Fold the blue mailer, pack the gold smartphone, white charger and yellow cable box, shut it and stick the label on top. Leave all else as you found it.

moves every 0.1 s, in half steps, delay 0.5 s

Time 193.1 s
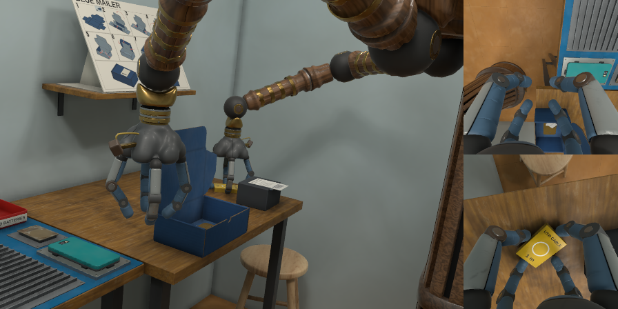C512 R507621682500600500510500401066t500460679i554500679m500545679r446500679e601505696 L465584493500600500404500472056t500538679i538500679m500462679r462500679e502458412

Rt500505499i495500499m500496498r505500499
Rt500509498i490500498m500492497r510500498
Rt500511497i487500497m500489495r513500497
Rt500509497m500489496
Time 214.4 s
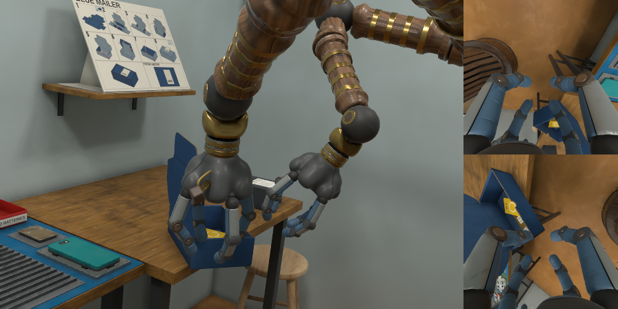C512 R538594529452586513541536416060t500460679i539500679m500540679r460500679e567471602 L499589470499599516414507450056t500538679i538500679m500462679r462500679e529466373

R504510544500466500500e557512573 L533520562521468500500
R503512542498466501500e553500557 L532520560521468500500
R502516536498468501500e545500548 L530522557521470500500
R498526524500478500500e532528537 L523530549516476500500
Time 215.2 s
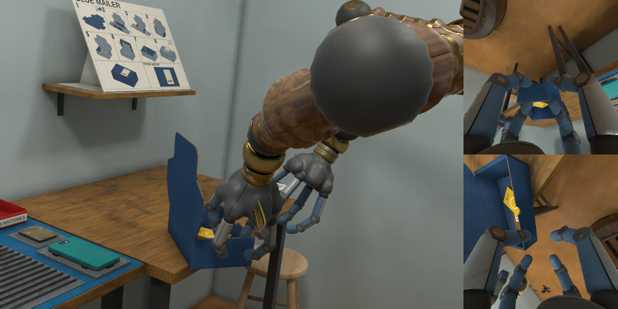C512 R539600547452586487578536449060t500460679i539500679m500540679r460500679e587470631 L511598497487590542447530421056t500538679i538500679m500462679r462500679e532502369

R483528494 L496534521
R488516495 L496520518
R491510496 L499510514
L500502509
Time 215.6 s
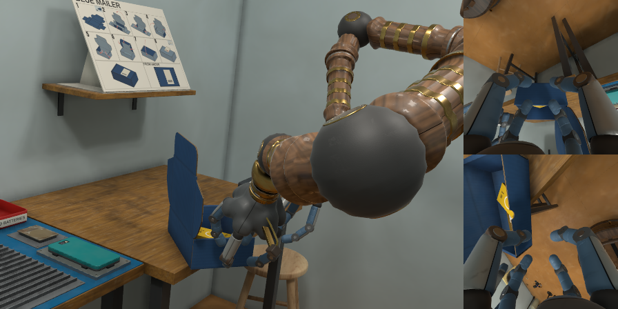C512 R536609549453587483582536455060t500460679i539500679m500540679r460500679e591477636 L513608506483587546456535418056t500538679i538500679m500462679r462500679e535522371

hold
hold
hold
hold
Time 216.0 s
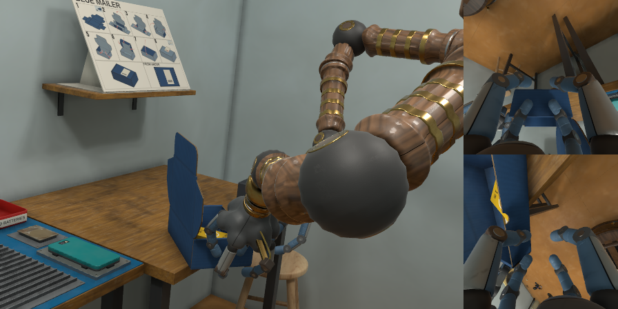C512 R532615547453587483582536455060t500460679i539500679m500540679r460500679e588484634 L511615510483587547455535418056t500538679i538500679m500462679r462500679e534529376

R499498498 L502498503
R496498498 L501498506
R493498495 L499500510
R490498494 L496498514
R489498493500502500500 L494498515500502500500
R487498493500504500500 L491498512500504500500
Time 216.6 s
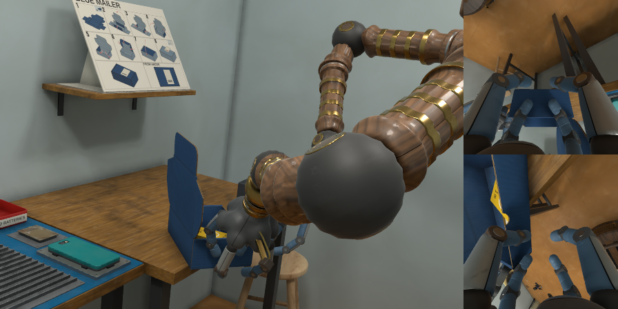C512 R532615547453587483582536455060t500460679i539500679m500540679r460500679e587484633 L511615511483587547455535418056t500538679i538500679m500462679r462500679e533530377

R487500493500506500500 L483498507500506500500
R488500495500508500500 L480498505500510500500m499500500
R488498495500510500500r500499500 L477498504500510500500
R488498495500512500500 L475498505500510500500
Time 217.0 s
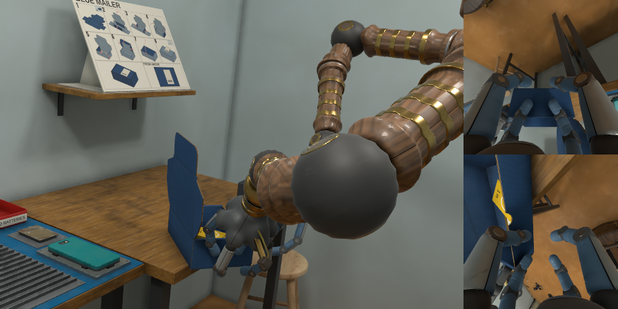C512 R530615546453587483582536455060t500460679i539500679m500540679r460500679e586484632 L510615513483587547455535418056t500538679i538500679m500462679r462500679e532531378

R485498494500514500500 L470498503500512500500
R483500494500514500500 L466498505500516500500
R478500494500516500500 L463498507499516503500
R476498495500516500500 L461498508499516503500m500499501
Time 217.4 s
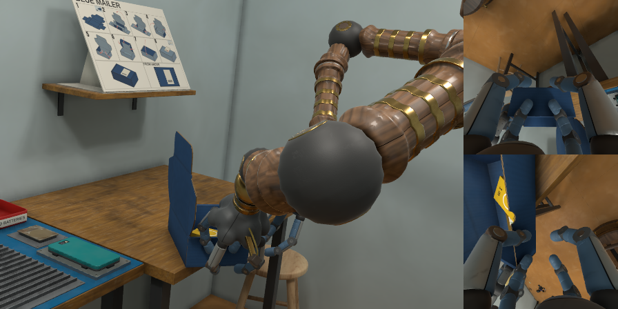C512 R526615545452587485580535451060t500460679i539500679m500540679r460501679e584485629 L507615514485587548451535420056t500538679i538500679m501463679r462500679e528527381

R476498495501518502500 L460498511500518500500
R476498495501518502500 L459496514500518500500
R477498497500518500500 L459496514500516500500
R476498498500518500500 L460498515500516500500
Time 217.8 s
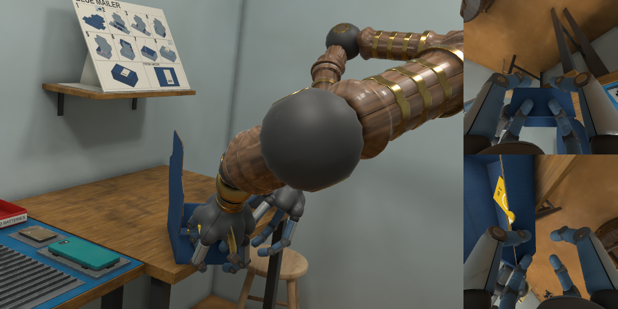C512 R523615543452587490575535444060t500460679i539500679m500540679r460500679e581487627 L500615515490587549444536425056t500538679i538500679m500463679r462500679e522519384

R476498498498518501500 L461498517500518500500
R477498499501516502500 L462498519500518500500e479498537
R477498499501516502500 L462498519500516500500e483506535
R477498499500518500500 L465498520499516503500e484516537
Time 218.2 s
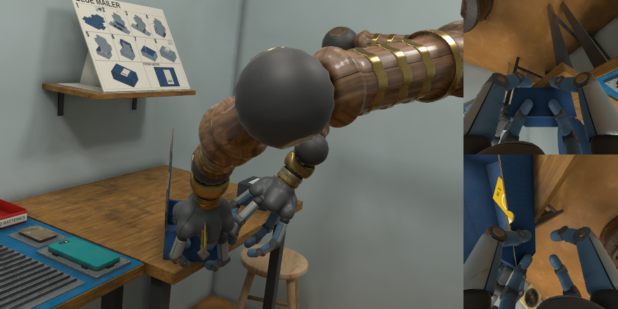C512 R517615542450587496567535434060t500460679i539500679m500540679r461500679e578490623 L491615517496587550434535434056t500538679i538500679m500462679r462500679e514510390

R477500504500518500500 L466498521499518503500e486520536
R477498504500516500500 L464498522500518500500m500500499r499500500e486524540
R477498504500518500500r499500500 L465498527500516500500
R477498504501518502500 L467498528500516500500
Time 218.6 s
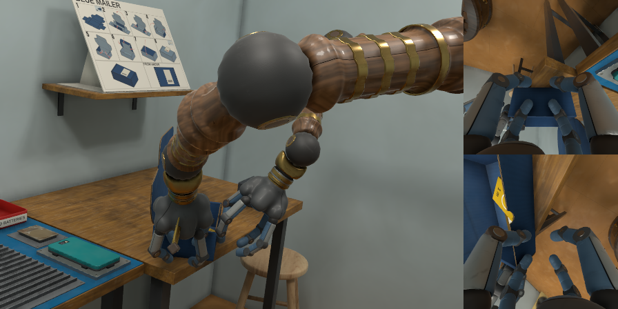C512 R511615542450587503557535426060t500460679i539500679m500540679r461500679e576493619 L481615521503587550426536443056t500538679i538500679m500462679r463500679e509507398

R476498507501518502500 L467498528498518501500r499500500
R476498507500518500500e487506477 L469498527499518503500
R477498508500518500500 L470498528501516502500
R477498508500516500500 L471498530500516500500r499499500
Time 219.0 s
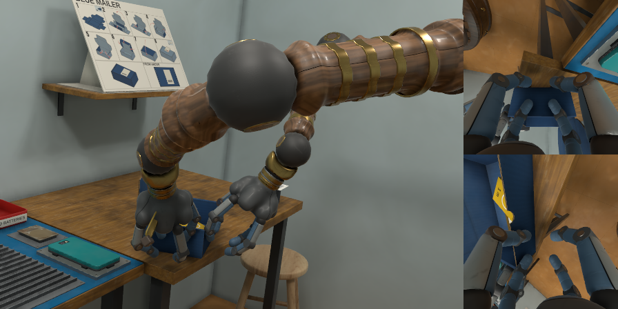C512 R505615543451587509547535419060t500460679i539500679m500540679r461500679e573495615 L473615526510587549419536454056t500538679i538500679m500462679r463500679e506510405

R479498507500516500500 L472498532498516501500e485512563
R480498509501516502500 L474498531499516503500e485508563
R486498508501512502500 L482496524501512502500r499499500e490508552
R495498503500508500500 L489496513500508500500
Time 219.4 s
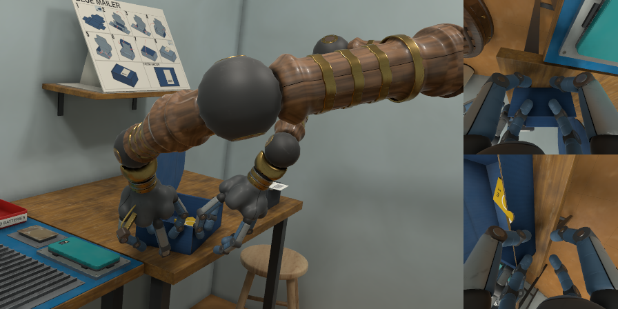C512 R499615544453587516535535413060t500460679i539500679m500540679r460500679e571497611 L465615531516587547413535465056t500538679i538500679m500462678r462501679e504515414

R505494497 L493496499
R513492495 L496494489
R517492493 L497492486
R514496492 L496494489r501500500
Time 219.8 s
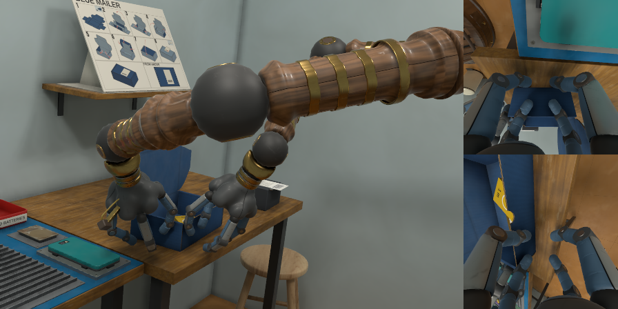C512 R494615546455587522524535410060t500460679i539500679m500540679r460500679e569498608 L459615538522587545410536476056t500538679i538500679m500462678r462500679e501518426

R508498498 L499496494
R504498500
hold
hold
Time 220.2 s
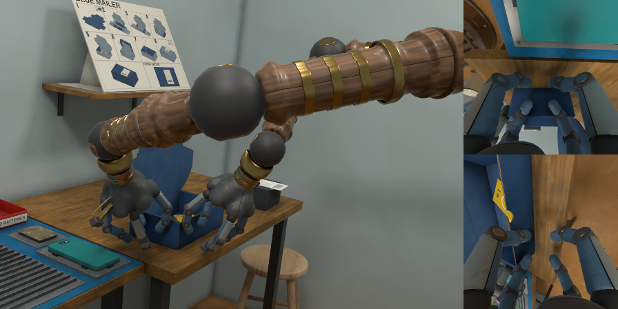C512 R494615546456587524521535409060t500460679i539500679m500540679r460500679e569499607 L456615538524586544409536480056t500538679i538500679m500462678r462500679e500518429

hold
hold
hold
hold
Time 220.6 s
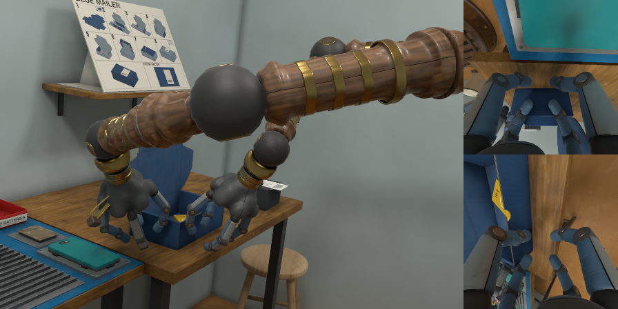C512 R496614545456587524521535409060t500460679i539500679m500540679r460500679e569499607 L455614537524586544409536480056t500538679i538500679m500462678r462500679e501518428

R511482496 L508480493t500502500i502500500m500498500r498500500
R520464491 L513458486
R527444491498500501500e504464511 L514432480499498503500e497460470
R531430498496502500500e510452522 L515412482499496503500e496444465
R520428528493502499500 L504400491500492504500e496442472
R505436557487502498500 L495398503501488506500e497440479
R495442576483502498500 L489398509501486506500e496438489
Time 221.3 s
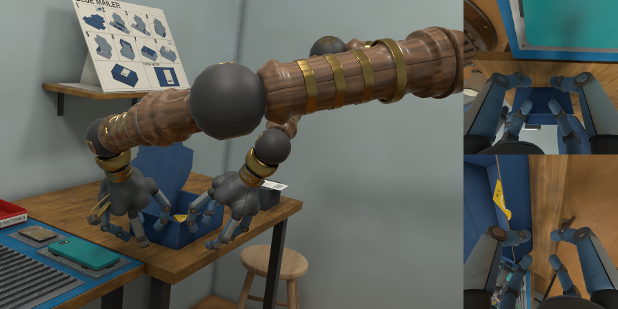C512 R497612544456587524521535409060t500460679i539500679m500540679r460500679e569498607 L456612536524587544409536479058t500539679i539500679m500461678r462500679e501517427

R491442586480502497500 L485396511499486507500e498436492
R489442587481504499500 L485396511499486507500e498436497
R491444586483504498500 L487398510499484507500e500434500
R490442584483502498500 L486396508502484508500e502438499
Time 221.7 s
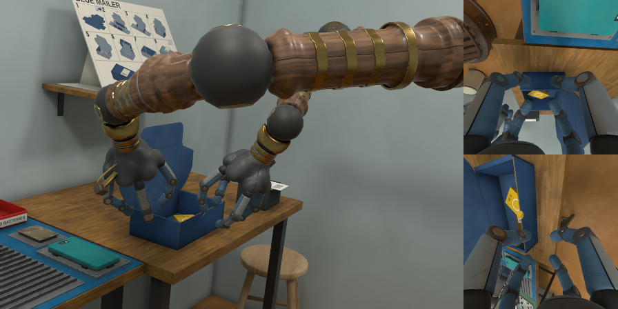C512 R502598547456587520520532407060t500460679i539500679m500540679r460500679e572488613 L457592533518587545409532475060t500540679i540500679m500460678r461500679e501505418

R490442584481502499500 L489400509502486508500e504438500
R491444586481502499500 L492422507501488506500e503452505
R491444586481502499500 L495448507499492503500e500472512
R489444587481502499500 L497474504
